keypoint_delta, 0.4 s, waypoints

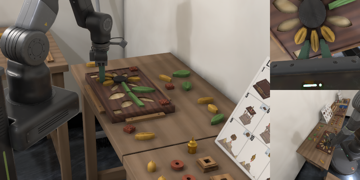R -128 640 1430, 0 100 0, 5 0 -100, 27. Camera 679, 0 44 90, 100 0 0

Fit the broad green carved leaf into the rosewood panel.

R502483501500501500499501500
